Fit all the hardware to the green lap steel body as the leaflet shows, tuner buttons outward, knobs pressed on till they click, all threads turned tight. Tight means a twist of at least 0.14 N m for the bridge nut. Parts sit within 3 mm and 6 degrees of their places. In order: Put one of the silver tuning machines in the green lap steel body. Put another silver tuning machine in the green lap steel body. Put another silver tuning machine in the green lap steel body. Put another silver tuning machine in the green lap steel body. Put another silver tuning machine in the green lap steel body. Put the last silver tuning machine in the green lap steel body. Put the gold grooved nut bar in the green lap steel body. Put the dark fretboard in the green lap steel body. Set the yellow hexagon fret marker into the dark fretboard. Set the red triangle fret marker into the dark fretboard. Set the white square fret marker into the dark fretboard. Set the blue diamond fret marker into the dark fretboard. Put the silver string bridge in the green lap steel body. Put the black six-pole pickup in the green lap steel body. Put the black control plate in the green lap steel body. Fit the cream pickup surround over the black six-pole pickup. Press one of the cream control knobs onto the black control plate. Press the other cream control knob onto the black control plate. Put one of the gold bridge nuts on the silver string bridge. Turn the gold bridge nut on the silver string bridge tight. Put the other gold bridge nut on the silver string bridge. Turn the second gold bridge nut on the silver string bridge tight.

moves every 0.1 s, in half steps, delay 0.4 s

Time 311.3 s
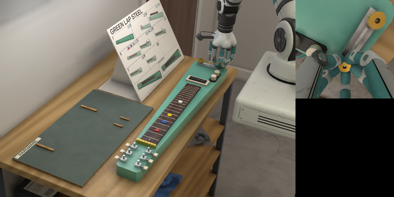C533 R584728674500600500580500560016t500485647i513493646m510512646r492514647l485497647e596585612

Ri483516487m484488489r507478486l524499486
Rt500515491m484488488r512483487
R502496499501504502500
R502496499501514502500i483516486m483488488r514485487l524497485
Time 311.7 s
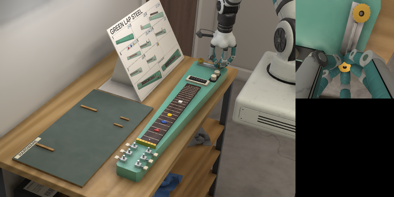C533 R584728674500600500592500540016t500485647i513493646m511511646r491514647l485497647e596585611

R502496499500524500500
R502496499500528500500
R502496499500528500500i483517486m482488488r514485488l524496486
R503496501502528499500
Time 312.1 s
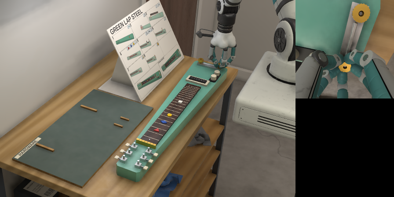C533 R584728674500600500592500539015t500485646i514493646m511512646r487510646l485497647e596585611

R503496501502524499500
R503496501500514500500
Rt500514492i483518486m481489488r514485488l524495486
hold
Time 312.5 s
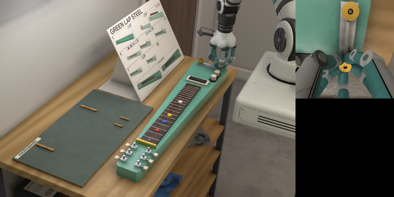C533 R584728674500600500598500521015t500486646i514493646m511512646r489511646l486497646e596585611

hold
R501498497500500500500i483519485m480489487r515485487l524494486
hold
hold
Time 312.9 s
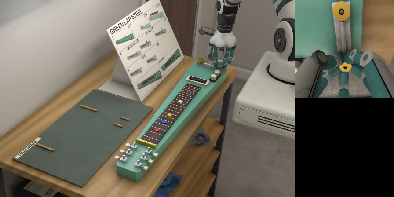C533 R584728674500600500599500511015t500486646i514493646m511512646r489511646l486497646e596586612

Rt500511494i484516487m482486487l513515490
Rt500514492i485515488
R506498498500498500500t500507496i491506494m490492494r509490493l508507495
R506496500501496502500t500499500i499501500m499499500r501499500l500500499
R506496500501488502500t500498500i501500500m499500500r499500500l499499500
R506498500502478499500t500499500m500501500l498500500
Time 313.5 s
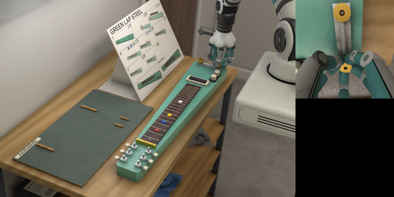C533 R583728674500600500599500511016t500487646i513495646m510514647r489513647l492489644e595586611

R504498498502458499500t500499499i501501499m500501499r500501499l498501499
R503498497500428500500t500499499m501502499l497502499
R503498497500408500500t500496499i504500500m503504500r498504500l494501500
R503498497500400500500t500495499i506499500m502503500r499505500l491503501
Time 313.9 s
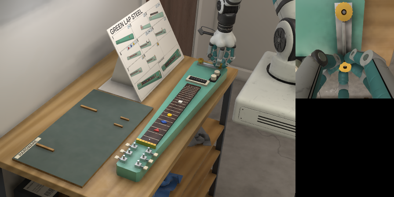C533 R584728674500600500599500517019t500484647i515493647m511514647r487513647l490487645e596585611

R501498497499400498500t500495500r500503500l491506502
R501498497499402498500t500498501i502500501l494505502
R499498498500402500500l498503501
R501498497500400500500
